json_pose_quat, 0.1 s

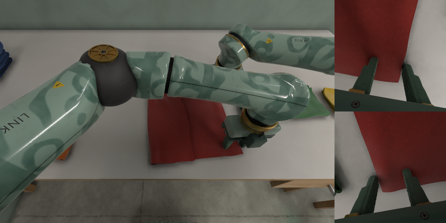R 587 -172 817, 20 0 -98, -8 100 -1, 41. L 380 -195 816, 0 0 -100, 8 -100 0, 41. Base. Head 0 54. Camera 199 0 1227, 58 0 -81, 0 -100 0
{"right": {"position": [0.587, -0.172, 0.817], "rotation": [0.099, -0.042, 0.994, -0.002], "gripper": 0.041}, "left": {"position": [0.380, -0.195, 0.816], "rotation": [0.001, -0.999, -0.042, -0.002], "gripper": 0.041}, "base": [0.000, 0.000, 0.000], "head": [-0.001, 0.948]}

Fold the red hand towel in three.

{"right": {"position": [0.587, -0.172, 0.814], "rotation": [0.098, -0.043, 0.994, -0.003]}, "left": {"position": [0.380, -0.195, 0.813], "rotation": [0.001, -0.999, -0.042, -0.001]}, "head": [-0.001, 0.950]}
